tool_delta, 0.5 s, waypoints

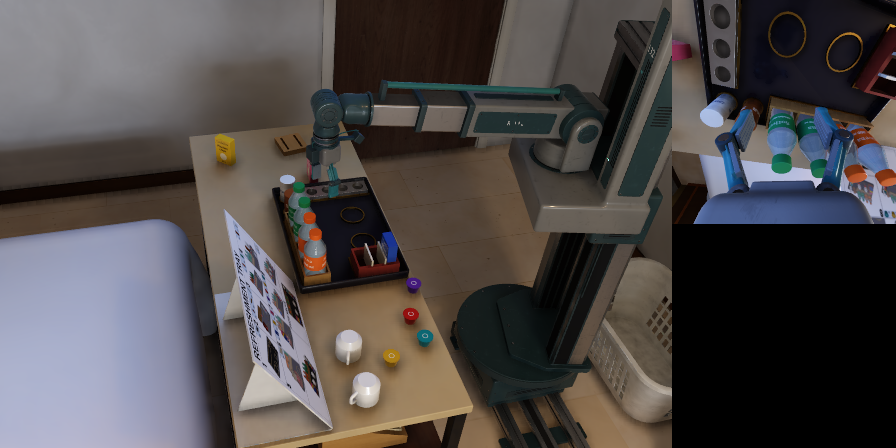R 10 1083 1402, 1 100 -1, 51 -1 -86, 76. Base. Camera 1225, 2 66 75, 100 -4 0

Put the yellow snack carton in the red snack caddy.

R442296499501501469500
